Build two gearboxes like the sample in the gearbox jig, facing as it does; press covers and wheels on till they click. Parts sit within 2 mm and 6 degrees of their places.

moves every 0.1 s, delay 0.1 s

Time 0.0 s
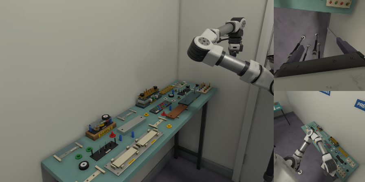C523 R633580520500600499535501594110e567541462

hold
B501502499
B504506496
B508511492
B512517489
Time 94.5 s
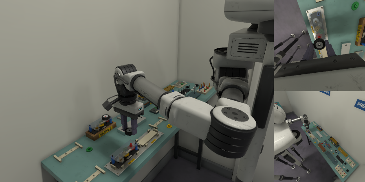C523 R488608404500600500422500563037e546562336

R500501500
hold
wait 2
R500508500
R499516499
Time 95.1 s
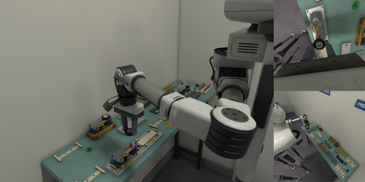C523 R488609404500600500422500563037e546562336

R499520499
R500518500
R500515500
R500512500
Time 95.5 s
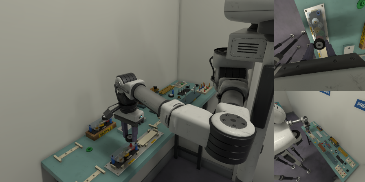C523 R487617404500600500422500563037e546566336

R500510500
R500508500
R500506500
R500505500
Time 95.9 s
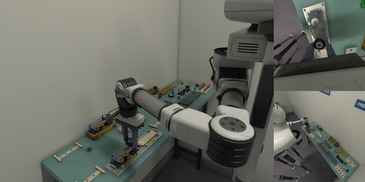C523 R487621404500600500422500563037e547568335

R500504500
R500503500
R500502500
hold
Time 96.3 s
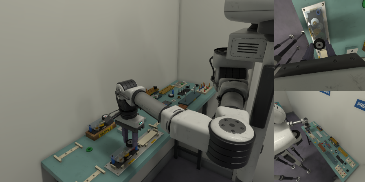C523 R487622404500600500422500563037e547568336

hold
hold
R500503500
R500507500
R500509500
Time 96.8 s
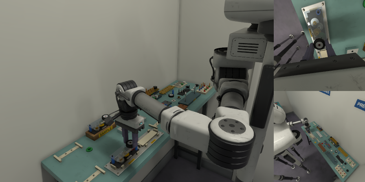C523 R487623404500600500422500563037e547569336

R500511500
R500513500
R500514500
hold
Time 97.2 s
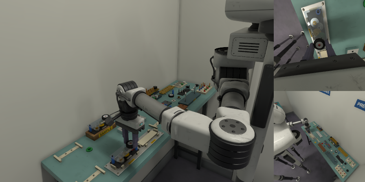C523 R488623404499600500422499563037e547569336

hold
R500509500
R500504500
R500501500
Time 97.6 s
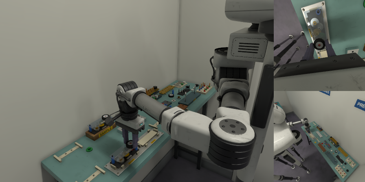C523 R488623404499600500422499563036e547569335

R500498500
R500497500
hold
hold
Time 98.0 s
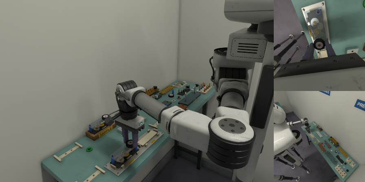C523 R487622404500600500422500563036e547568335

hold
R500502500e499503501
R500503500500500500510e499504501
R500503500e500505501
Re501502500
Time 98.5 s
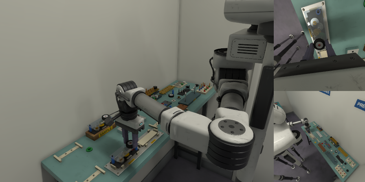C523 R487623404500600500422500563036e547569336

hold
hold
hold
R500493500
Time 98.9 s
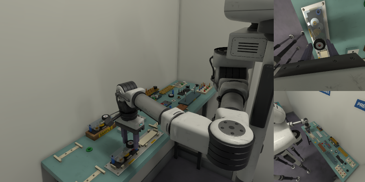C523 R488623404500600500422500563046e547570336

R500486500
R500477500
R500471500
R500473500
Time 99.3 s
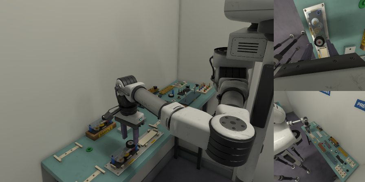C523 R487615404500600500422500563046e546565335

R500481500
R500491500
R500497500
hold
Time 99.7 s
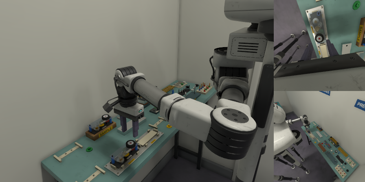C523 R488609404500600500422500563046e546562336

hold
B499500500
B490500500
B475500499
B461500498
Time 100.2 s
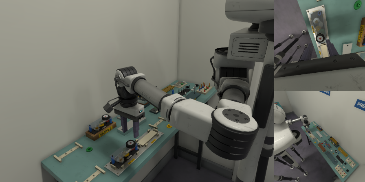C523 R490610402500600500422500563046e549562333

B456500498
B461500499
B475500499
hold
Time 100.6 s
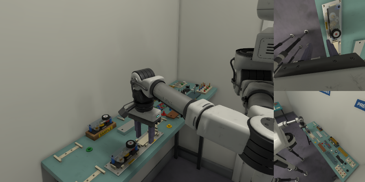C523 R504609392500600500423499563046e562562324

hold
hold
hold
hold
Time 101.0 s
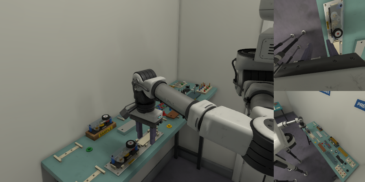C523 R503609393500600500423500564046e561562324

hold
hold
R501494502
R503489507
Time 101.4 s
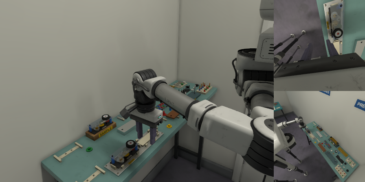C523 R503609393500600500423500563046e561562324

R508490519
R514494532500500500508
R518498543
R521500548
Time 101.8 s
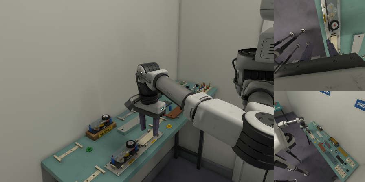C523 R508606404500600500423500563046e554559327

R522500550
R522500550
R522500550
R522500550
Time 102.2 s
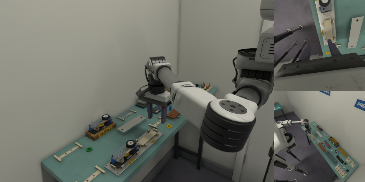C523 R518606425500600500423500563054e540556338

R522500550
R522500551e463496542
R522500551501501500500e465497547
R521500551e468495549
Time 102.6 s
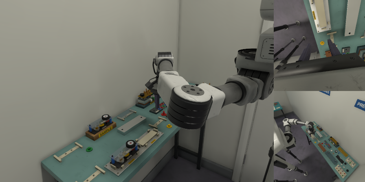C523 R527606446500600500423500564054e524553356

R522500550e471495553
R522500550e475494557
R522500550e479495558
R522500550
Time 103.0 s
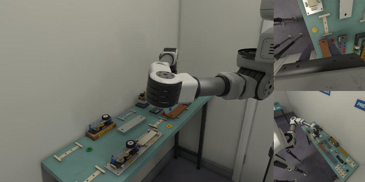C523 R536606467500600499423500564054e513550380

R522500550
R522500550
R522500550
R522499550501500499500
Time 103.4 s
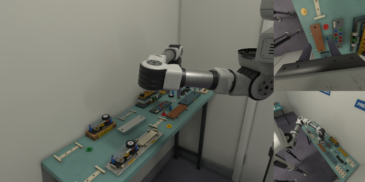C523 R546606488499600499423500564054e510548406

R522499550
R522500550
R522500550
R522500550
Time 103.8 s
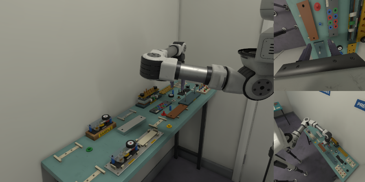C523 R555606509500600500423501564054e513547429

R522500550
R522500550
R522501550
R522503549
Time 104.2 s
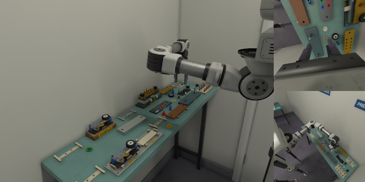C523 R564606530500600500423500564054e522547450

R522507549
R521510549
R520515547
R519521544
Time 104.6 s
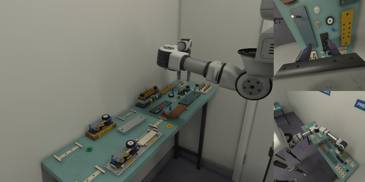C523 R573610550500600500423500564054e535550469

R515528535
R510532525
R505528513
R501520505
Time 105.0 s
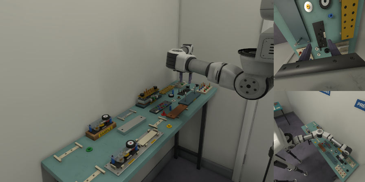C523 R578622562500600500423500564054e545557478

R500510501
hold
hold
hold
R498504500
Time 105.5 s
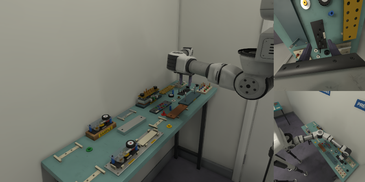C523 R578624562500600500423500564054e545558478

R497509500499501500500
R496517500
R497521500
R498522500
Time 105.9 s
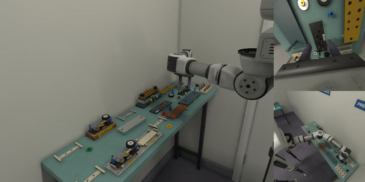C523 R577630562500600499424500565054e545562478

R500519500
R500515500
R500511500
R499506499
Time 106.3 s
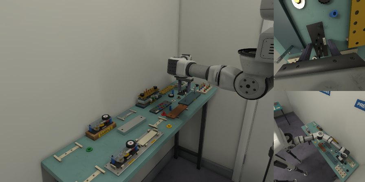C523 R577637562500600499424500565054e545565479

hold
hold
R500500500500500500460
R501500500500500500460
R501500500500500500460
